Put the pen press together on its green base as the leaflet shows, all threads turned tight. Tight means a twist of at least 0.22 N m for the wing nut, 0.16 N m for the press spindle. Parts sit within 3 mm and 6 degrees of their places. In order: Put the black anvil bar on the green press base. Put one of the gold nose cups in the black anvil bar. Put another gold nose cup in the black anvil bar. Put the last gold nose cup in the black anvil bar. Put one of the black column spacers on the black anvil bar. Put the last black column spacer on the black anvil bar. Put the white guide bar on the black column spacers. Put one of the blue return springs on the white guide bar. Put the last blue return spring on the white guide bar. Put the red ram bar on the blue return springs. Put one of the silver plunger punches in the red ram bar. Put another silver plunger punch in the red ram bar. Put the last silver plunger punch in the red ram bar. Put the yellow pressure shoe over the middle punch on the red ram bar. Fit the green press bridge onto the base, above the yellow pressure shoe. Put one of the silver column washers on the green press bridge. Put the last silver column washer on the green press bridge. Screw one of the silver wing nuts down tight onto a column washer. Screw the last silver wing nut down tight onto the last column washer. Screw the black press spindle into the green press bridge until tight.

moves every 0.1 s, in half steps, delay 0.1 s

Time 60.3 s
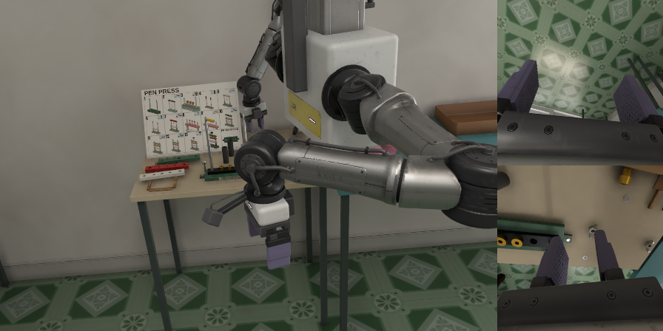C527 R498684685507599514595490528035e538569689 L498631420500600500471500596094e576590394

R558544526524548510500e553548498
R556542523522546509500e556548496
R552540521520544508500e558552492
R543532516516536508500e550544490
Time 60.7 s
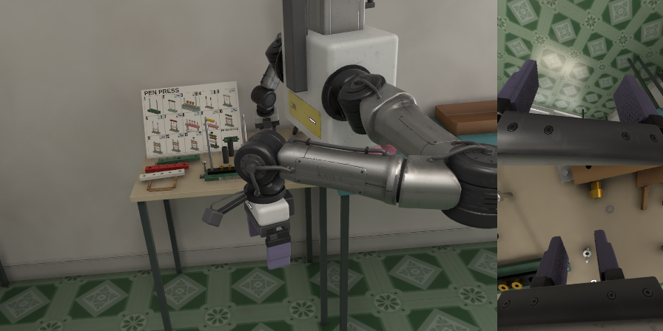C527 R510693690507596527600495492035e549580688 L498631420500600500471500596094e576590394

R530522511512526507500
R515510506
R504504502502504501500
hold
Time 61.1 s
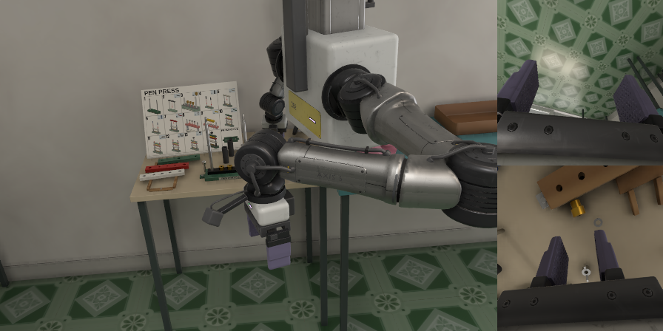C527 R515697692508594533597500477035e554585687 L498631420500600500471500596094e576590394

hold
R500498500
L500504500
R500498500e501500498 L500512500e500514500
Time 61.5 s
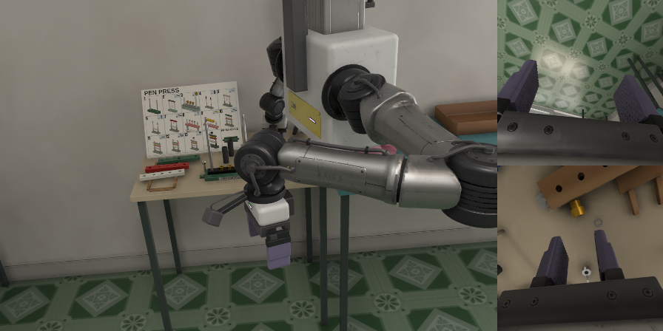C527 R515697692508594533597500476035e554584687 L498632420500600500471500596094e576590394

Re505502496 L500522500e500524500
Re507504495 L500528500e500532500
Re508504493 L500532500e500534500
Re509506491 L500536500e500538500
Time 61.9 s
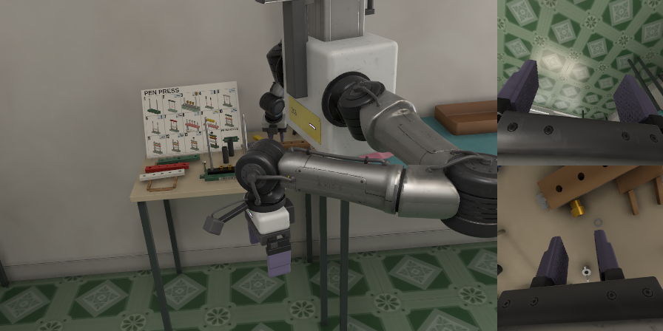C527 R515697692508594533597500476035e556585686 L498638420500600500471500596094e576596394

Re510506489 L500538500e500538500
Re510506489 L500536500e500538500
Re507506490 L500534500e500536500
Re506506492 L500530500e500530500
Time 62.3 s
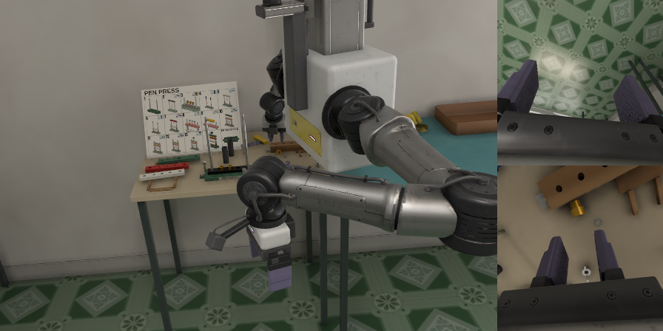C527 R515697692508594533597500477035e558586684 L498645420500600500471500596094e576604394

Re506504494 L500524500e500524500
R500502500 L500516500e500516500
hold
hold
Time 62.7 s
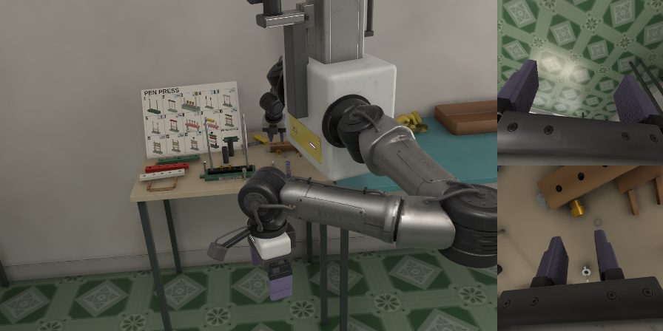C527 R515697692508594533597500476035e558587683 L498649420500600500471500596094e576608394

hold
hold
R502510505488492501500
R503518511477484501500
R505522516470478502500
